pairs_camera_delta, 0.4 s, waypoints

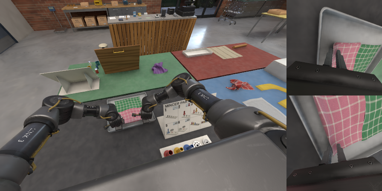R 3 195 832, -8 36 93, -21 -92 34, 17. L -193 234 798, -9 36 93, -21 -92 34, 12. Base. Head -14 50. Camera 796, 0 -64 -77

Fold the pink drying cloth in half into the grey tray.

R: position x=+0 y=-3 z=-7 | L: position x=+0 y=-3 z=-6 rotation rx=-0.1 ry=+0.0 rz=+0.0 grip=+5 | base forward=+0 left=+0 turn_left=+0.0 | head pan=+0.0 tilt=+0.1
